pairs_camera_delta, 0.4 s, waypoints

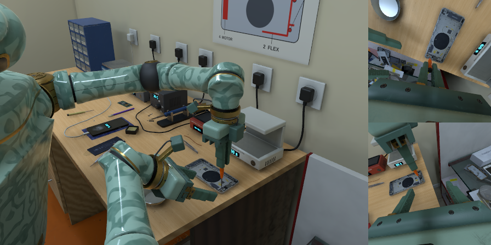R 38 145 693, 74 31 60, 47 39 -79, 80. L 98 97 756, 2 89 46, 68 -35 65, 10. Base. Camera 529, -2 -89 -46

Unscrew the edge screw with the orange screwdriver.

R: position x=+0 y=+0 z=+0 | L: position x=-1 y=+0 z=+0 rotation rx=+1.1 ry=+42.5 rz=+22.0 grip=-10 | base forward=+0 left=+0 turn_left=+0.0
